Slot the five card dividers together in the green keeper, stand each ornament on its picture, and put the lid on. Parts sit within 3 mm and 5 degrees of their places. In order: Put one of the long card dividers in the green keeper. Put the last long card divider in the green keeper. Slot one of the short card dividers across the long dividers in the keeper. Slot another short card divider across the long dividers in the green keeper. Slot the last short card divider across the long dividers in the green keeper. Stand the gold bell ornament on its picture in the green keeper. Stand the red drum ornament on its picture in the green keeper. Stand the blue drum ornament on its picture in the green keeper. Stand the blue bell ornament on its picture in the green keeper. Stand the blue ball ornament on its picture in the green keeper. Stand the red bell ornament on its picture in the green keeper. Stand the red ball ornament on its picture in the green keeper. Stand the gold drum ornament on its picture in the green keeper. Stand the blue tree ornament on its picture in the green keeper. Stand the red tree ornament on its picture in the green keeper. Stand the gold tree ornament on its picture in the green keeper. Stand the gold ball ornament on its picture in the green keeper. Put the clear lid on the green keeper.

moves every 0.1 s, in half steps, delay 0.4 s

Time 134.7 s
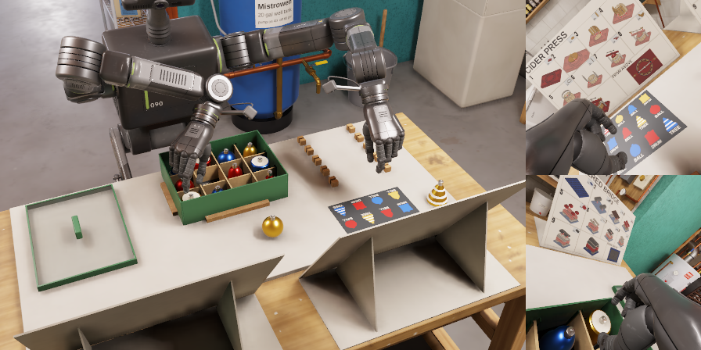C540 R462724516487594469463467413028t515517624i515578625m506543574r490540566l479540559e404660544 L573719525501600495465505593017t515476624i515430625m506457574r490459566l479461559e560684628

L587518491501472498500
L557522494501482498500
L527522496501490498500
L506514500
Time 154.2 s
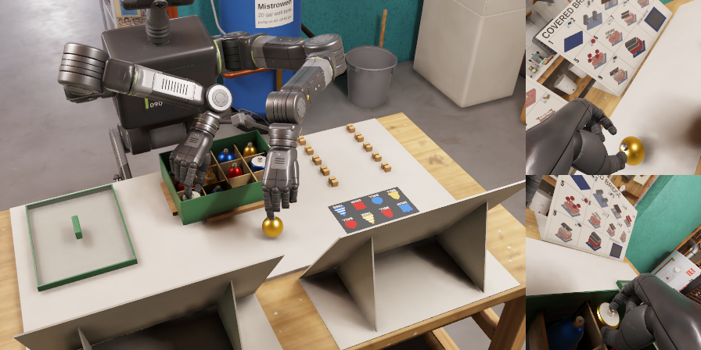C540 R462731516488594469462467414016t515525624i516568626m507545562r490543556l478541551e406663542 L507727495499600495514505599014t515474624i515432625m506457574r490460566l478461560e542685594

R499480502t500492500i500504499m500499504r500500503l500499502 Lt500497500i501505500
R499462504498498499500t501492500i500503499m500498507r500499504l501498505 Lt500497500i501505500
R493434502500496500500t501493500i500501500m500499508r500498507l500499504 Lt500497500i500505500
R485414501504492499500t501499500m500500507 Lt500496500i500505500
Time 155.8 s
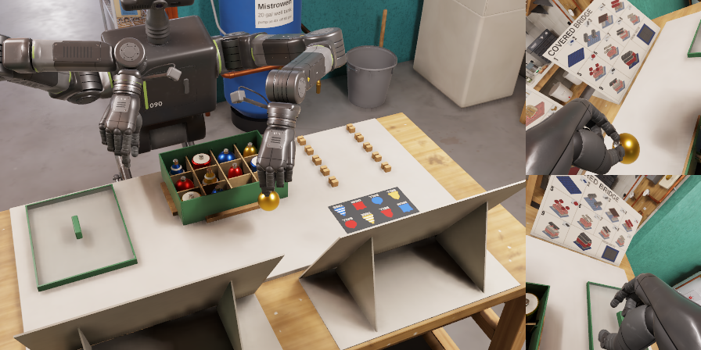C540 R424706517498599486491486401023t515520624i515573625m506544574r490541566l479540559e348661548 L503710503499600496525505597001t515466624i516444625m506456568r491460560l480461554e543679598

R440510503506490500500e446560518 L468512559502510501500e514500528
R468514502504494501500 L482516534500506500500m500499498r500499499l500499499
R489510501 L496514513
hold
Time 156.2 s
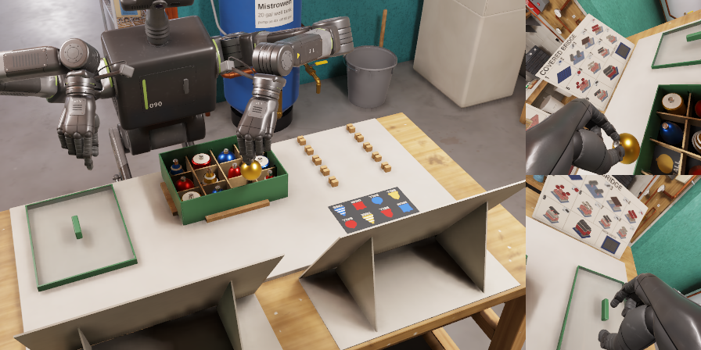C540 R404707517501600494504494400023t515520624i515573625m506544574r490541566l479539560e325677555 L493708521499600496537504593002t515466624i516444625m506456565r490460558l479460552e549678607

R501498503 L501498503501500503500m500500499r500499499l500499499
hold
hold
hold
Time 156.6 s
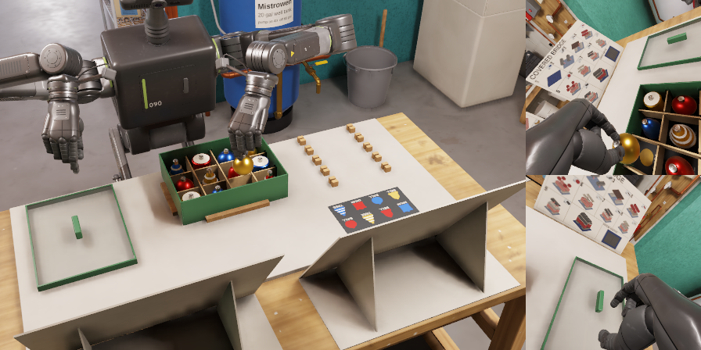C540 R399709517500600495507495400023t515520624i515573625m506544574r490541566l479539560e322682556 L491710525499600496539504592002t515466624i516444625m506455564r490459557l478459552e550678609

hold
L503500503
R503498503
L503500503
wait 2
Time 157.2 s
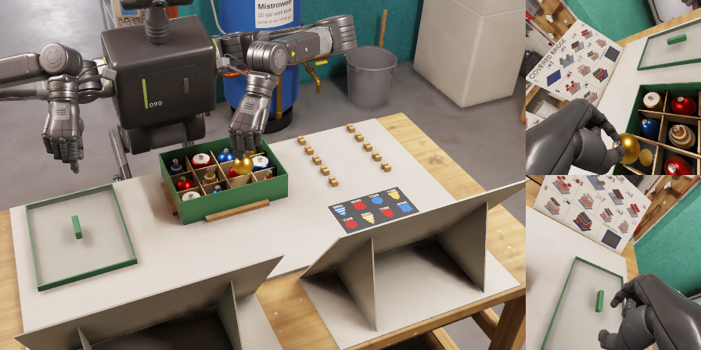C540 R399709517500600495506495400023t515520624i515573625m506544574r490541566l479539560e322682556 L491710525498600496539504592002t515466624i516444625m506455563r490458556l478459551e550678609

hold
L499516502
L497536501499500497500
L499554502
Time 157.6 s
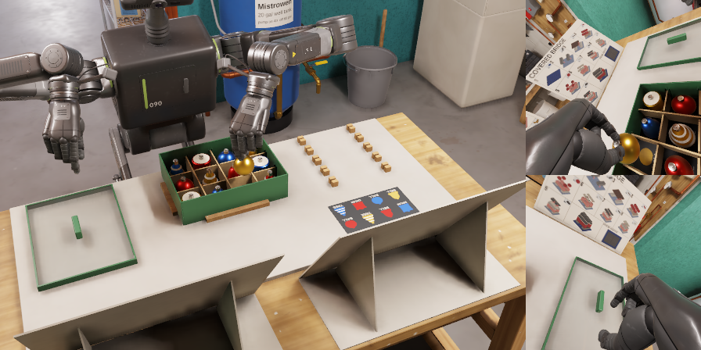C540 R400709517500600495506495400023t515520624i515573625m506544574r490541566l479539560e322682556 L491711525498600496539504592002t515466624i516444625m506455563r490458556l478459551e551679609

L499556502
L501554503e508520501
L501548503e503514497
L501538503
R499496502 L499528502
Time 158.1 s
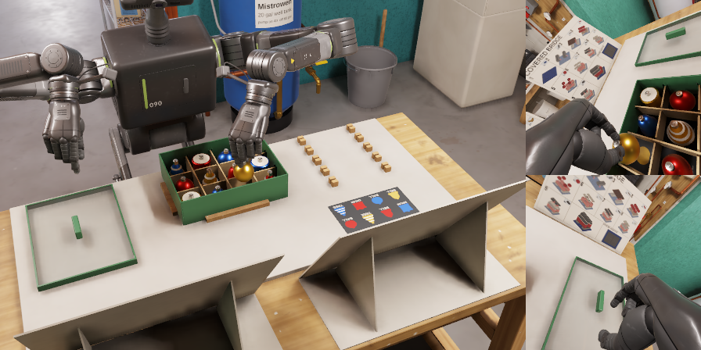C540 R400709517500600495506495400023t515520624i515573625m506544574r490541566l479539560e322682556 L491717525499600496539504592002t515466624i516444625m506455563r490458556l478459551e551681609

L499518502
L501512503
L501506503
hold
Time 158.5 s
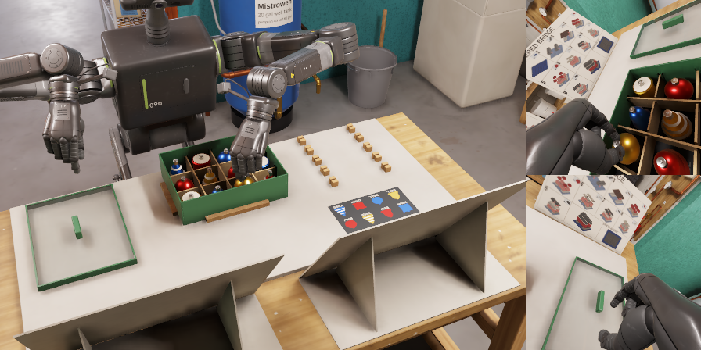C540 R400709517500600495506495400023t515520624i515573625m506544574r490541566l479539560e322682556 L491728525499600496539504592002t515466624i516444625m506455563r490458556l478459551e553685609

hold
R499498496500506500500t500504500i500496500 Lt500496499i500503499
R500498487500512500500r500500499l500500499 L501500503t500501500i500501500
R500498475500522500500t500501500i500499500l500501500 Li500499500
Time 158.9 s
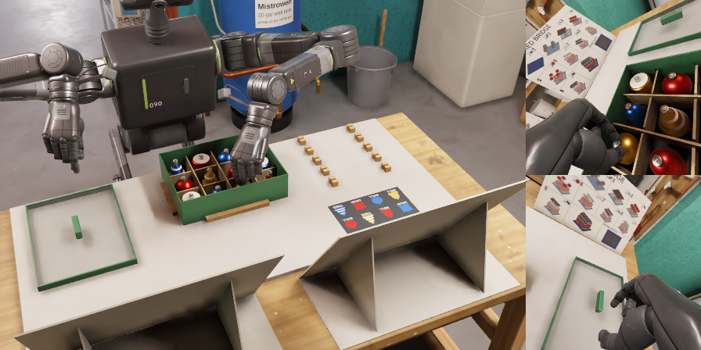C540 R400709517500600495506495400023t515520624i515573625m506544574r490541566l479539560e322682556 L491730525499600496539504592002t515466624i516444625m506455563r490458556l478459551e553686609

R499498466500530500500t499500500i500499500 Lt500502500i500499500
R498496461500538500500t500505499i500494499m500500499r500500499l500500499 Lt500502500i500498500
R498496461500540500500t499500500i500499500m499500500r500500501l500499500 L499494502t500503500i499497500
R497498463497542501500t500504499i500495499m500500499r500500499l500500499 L499480502t500509500i499488500m500502503r500500503l500501503
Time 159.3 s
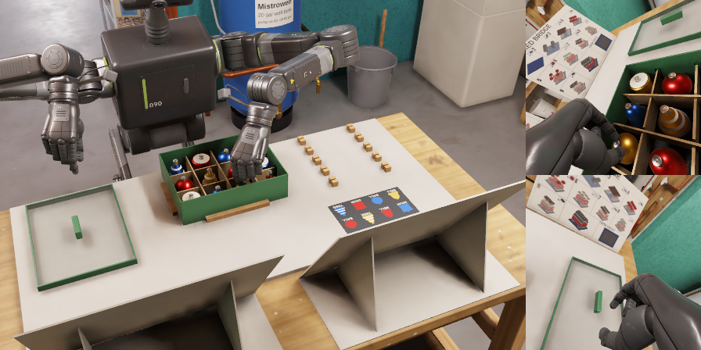C540 R399709516500600496501496400018t515523624i515570625m506544574r490541566l479539559e323681555 L491730525499600496539504592003t515467624i516443625m506455563r490458556l478459551e553686609

R499502466497540501500t500499501i500502501m500500501r500500501l500500501 L501462503500498500500i499488500m500503505r500501503
R498506468500540500500e538478481 L504436506500492500500t500504500i499492500m500501507r500502507l501502506
R497512470500540500500 L511416510500486500500i500498500r500501505l500501504
R498518474500540500500 L530410523500478500500m500500504l500500502e501458534
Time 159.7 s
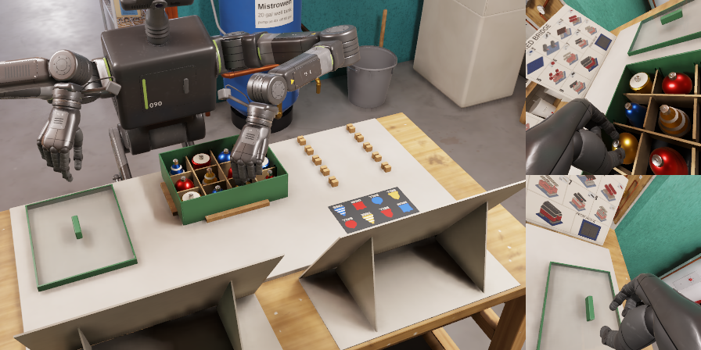C540 R399709508499600496476496403015t515525624i516567625m506544573r490540566l479539559e328677551 L491730525499600496539504592007t515470624i516441625m506455563r490458556l478459551e553686609

R499524478500542500500e540482482 L553418537500472500500m500500502r500500502l500500502e509464549
R501528484500542500500e540478486 L573438552500468500500m500500502r500500502l501501503e522478568
R502528488497540501500e539482485 L584460557500466500500m500500502r500500502e527496572
R501534490499540502500e538494481 L593478562500464500500r500500502e529508577
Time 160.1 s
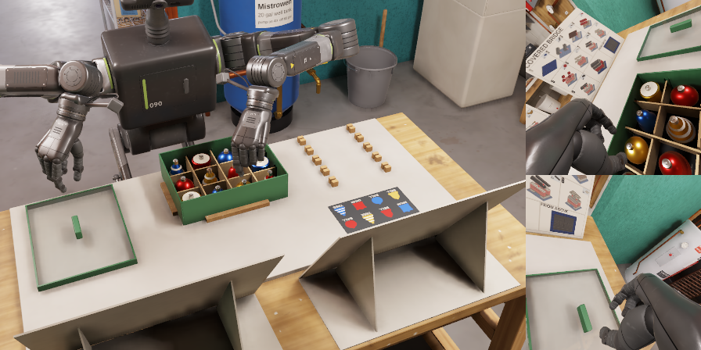C540 R398711501498600496451496413017t515524625i516569626m506544574r490540566l479539560e335673548 L492717526499600496533504594017t515476624i515430625m506457570r490460563l478461557e552682610

R499536491500540500500e539492483 L593486562500462500500m500499502e529514579
R498538493500542500500e540488486 L593496562500462500500e525520578
R499538496498540499500e539492485 L593496562500462500500e522522575
R501538498500538500500 L593498562500464500500e518526571
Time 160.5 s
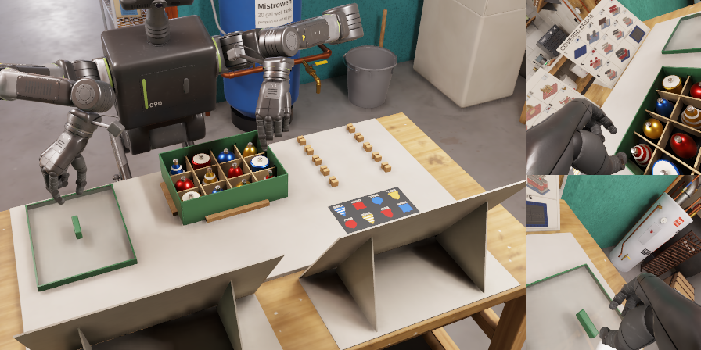C540 R398717497497600497428495430017t515524625i516569626m506544574r490540566l479539560e343670544 L507706536500600496512504599017t515476624i515430625m506458573r490460565l479461559e555677622

R500536500500532500500 L591498562500464500500
R497528501500522500500 L591500562503466499500
R497522501500514500500 L589500561503468499500
R497512501 L582502557501472498500
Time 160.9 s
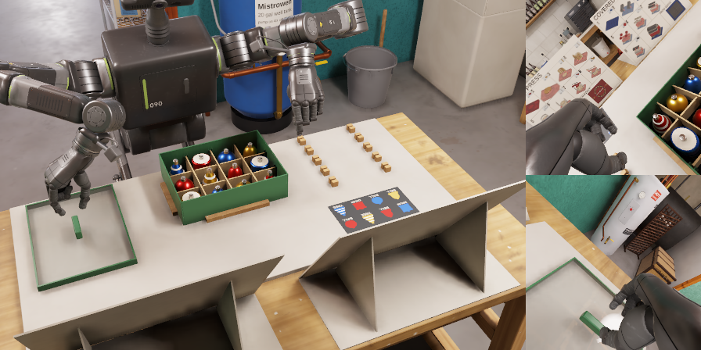C540 R398725496496600498412495453017t515524625i516569626m506544574r490540566l479539560e350669541 L526706547500600495486505599017t515476624i515430625m507457574r490460566l479461560e561680637

L570506549500476500500
L547510535500484500500
L527512520500492500500
L508508507
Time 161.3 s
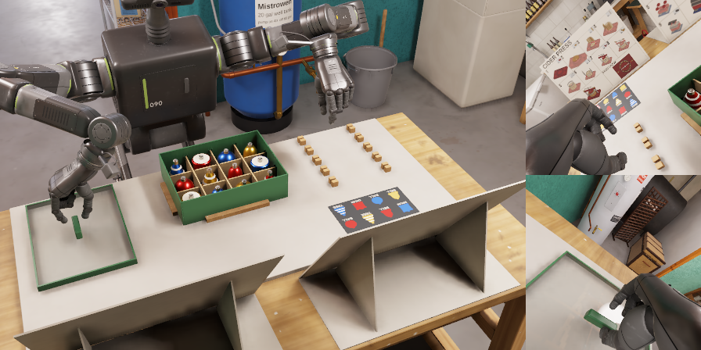C540 R398731496495600499406495466017t515524625i516569626m506544574r490540566l479539560e354671538 L546706561501600496462505592017t515476624i515430625m507457574r490460566l479461560e564689653

L501504503
L497498501501500498500
L497498501
hold
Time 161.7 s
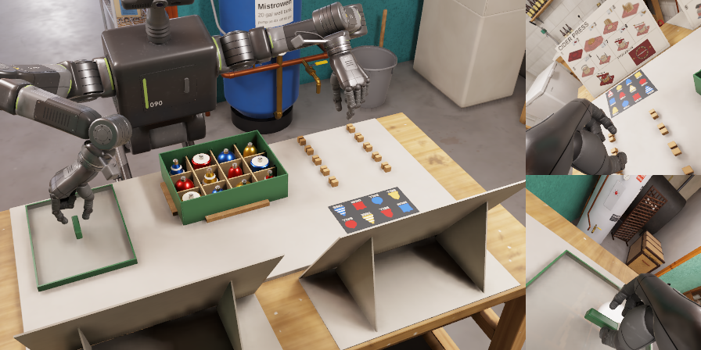C540 R398731496495600499406495466017t515524625i516569626m506544574r490540566l479539560e354671538 L553708565501600495455505589017t515476624i515430625m507457574r490460566l479461560e564693658

hold
hold
R496498501 L496496501
hold
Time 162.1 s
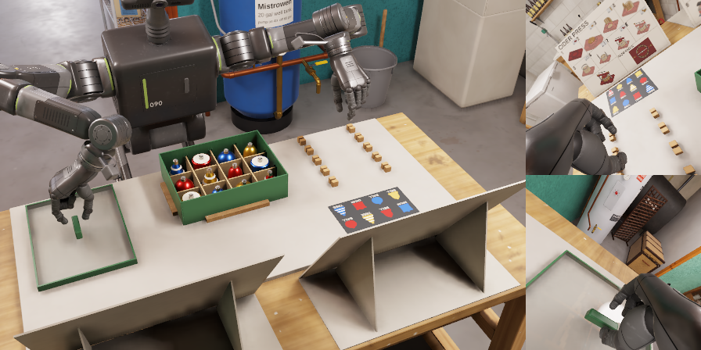C540 R398731496496600499406495466017t515524625i516569626m506544574r490540566l479539560e354671538 L553709565502600496455505589017t515476624i515430625m507457574r490460566l479461560e564693658

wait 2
L497498501
Rt500496501i500506501m500500503
Rt500486502i501513502m499505523
Rt500474501i504526501m498528544
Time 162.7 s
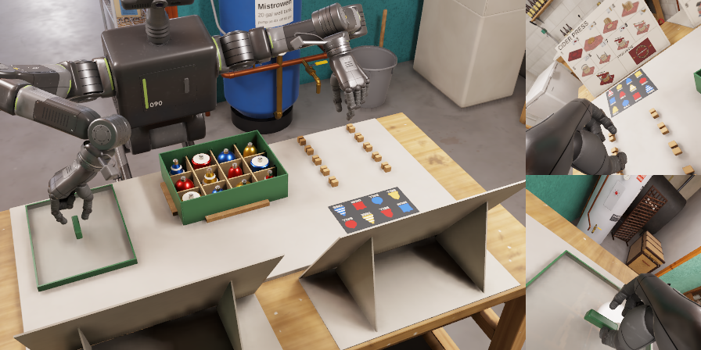C540 R398731496496600499406495466017t515524625i516569626m506544574r490540566l479539560e354671538 L553709565502600496455505589017t515476624i515430625m507457574r490460566l479461560e564693658

Rt500470498i507527498m498548545
Ri506520497m500551527
Rt500488497i504511497m503536507
Ri502507498m502518500
Rm501509498
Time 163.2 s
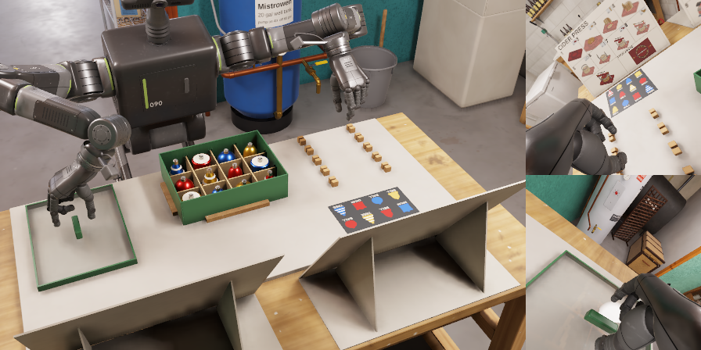C540 R398731496496600499406495466054t515505627i518590628m504558610r490540566l479539560e354671538 L553709565502600496455505589017t515476624i515430625m507457574r490460566l479461560e564693658

Rt500503501i501497501m500498499
R500502500t500509501i500491501m500491499
R500504500t500511501i500489501m500488500
R498504499t500512500i500489500m500488500
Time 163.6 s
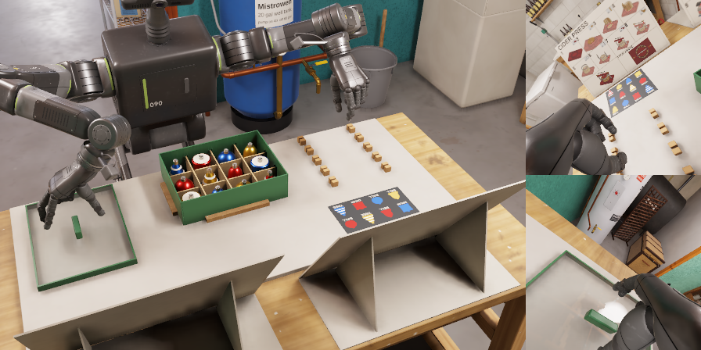C540 R398731496496600499406495466096t515488623i523605624m506604626r490540566l479539560e354671538 L553709565502600496455505589017t515476624i515430625m507457574r490460566l479461560e564693658

R497504501t500511500i500490500m500488501
R497504501t500512500i500489500m500488500
R497506501t500513500i500489500m500488500
R497504501t500512500i500489500m500488500
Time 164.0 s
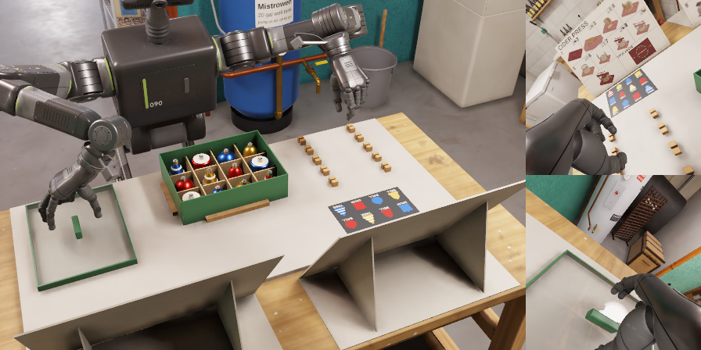C540 R398731495496600499406495466081t515498625i524595626m506595625r490540566l479539560e354671538 L553709565502600496455505589017t515476624i515430625m507457574r490460566l479461560e564693658

R497504501t500510500i500489500m500488500
R499504502t500509500m500495500
R499506502t500502500i500494500m500496500
R497504501t500503500i500496500
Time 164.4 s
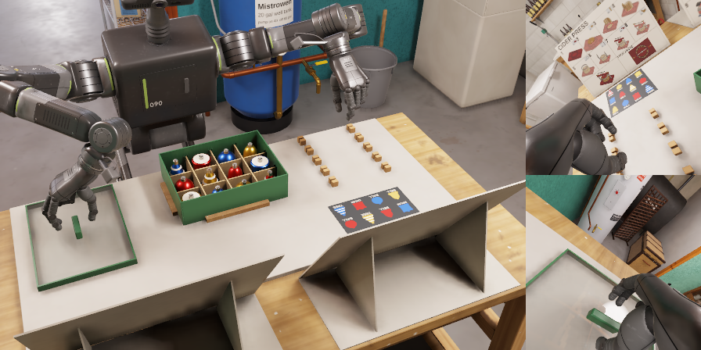C540 R398733495496600499406495466048t515515624i524579626m506577625r490540566l479539560e354672538 L553709565502600496455505589017t515476624i515430625m507457574r490460566l479461560e564693658

R497504501i500498499m500498499
R497504501t501507499i500496499m500496499r500500498l500500498
R499504502t500501500i500499500m500499500r499500500l501500500
R499504502t500501500r499500500
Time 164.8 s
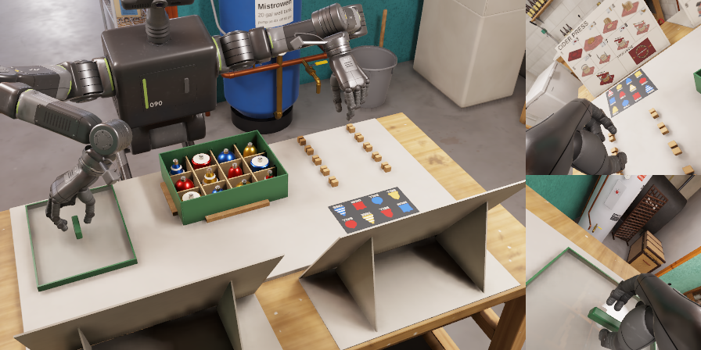C540 R398734495495600499406495466034t515521625i524570626m506570626r490540566l479539560e354672537 L553709565502600496455505589017t515476624i515430625m507457574r490460566l479461560e564693658

R499504502t500499500i500501500r500500501l500500501
R497504501i500501500m500501500
R497504501
R497506501
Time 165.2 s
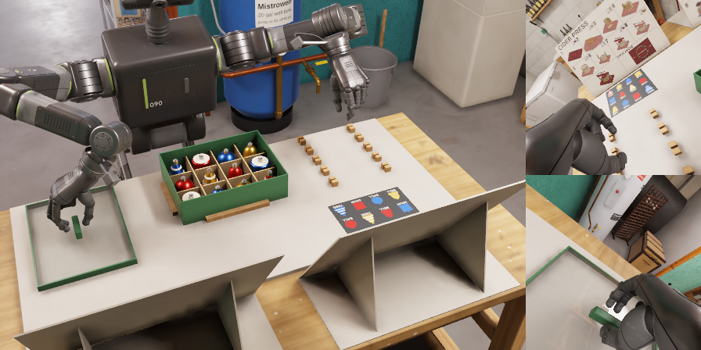C540 R398735495496600499406495466028t515525624i524568625m506568625r490540566l479539560e354673537 L553709565502600496455505589017t515476624i515430625m507457574r490460566l479461560e564693658

hold
R497502501
hold
hold
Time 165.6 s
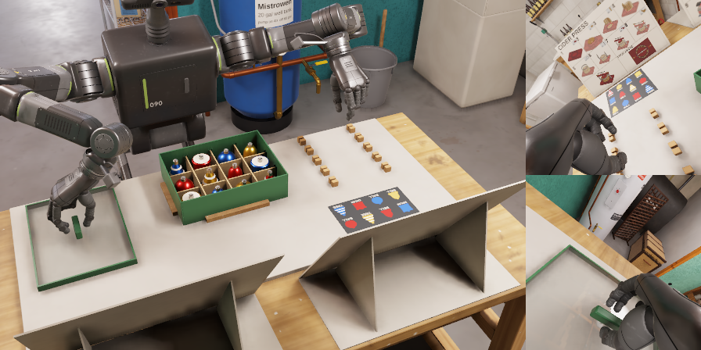C540 R398736495496600499406495466029t515525624i524569625m506569625r490540566l478539560e354673537 L553709565502600496455505589017t515476624i515430625m507457574r490460566l479461560e564693658

R497500501498500499500t500504500i500495500m500495500
hold
Rt500504500i500495500m500495500
R499500502t500504500i500495500m500495500
Ri500495500m500495500
Rt500503500i500495500m500495500
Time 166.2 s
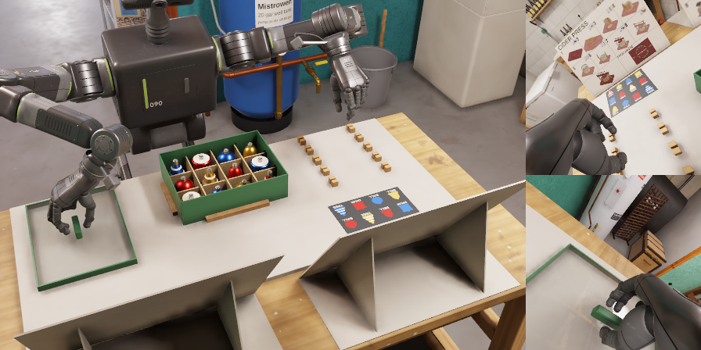C540 R398737495496600498406495466025t515527624i524567625m506567625r490540566l478539560e354674537 L553709565502600496455505589017t515476624i515430625m507457574r490460566l479461560e564693658

R497498501t500503500i500495500m500495500
R497498501501500498500t500504500i500495500m501500500
Rt500499500m500501500
Rt500508497i499496498m500496498r500500499l501500499
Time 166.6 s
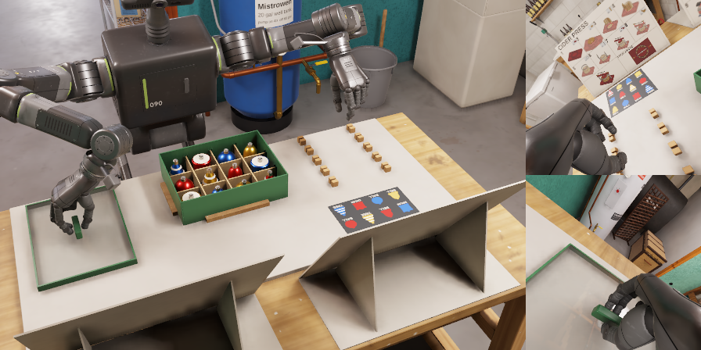C540 R398737495496600498406495466014t515531624i524560625m506561625r490540566l478539560e354674537 L553709565502600496455505589017t515476624i515430625m507457574r490460566l479461560e564693658

Rt501517494i498492496m499491496r500500497l501500497
R497494501t502524491i498490495m499489495
R497478501t502522492r500500497l501500497
R499458502500496500500r500500497l501500497
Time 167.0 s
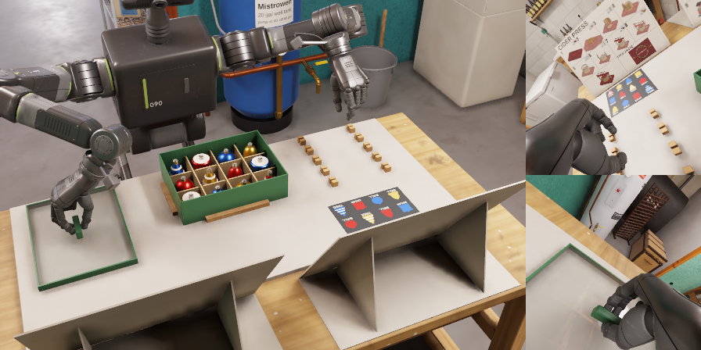C540 R398737495496600498406496466012t515531625i524557626m507560626r490540566l478539560e354674537 L553709565502600496455505589017t515476624i515430625m507457574r490460566l479461560e564693658

R506430506498484499500r500500497
R513410511498470499500r500500497l500500498
R527406521496462501500r500500497l500500498e495458528
R541414528496460501500e506458525
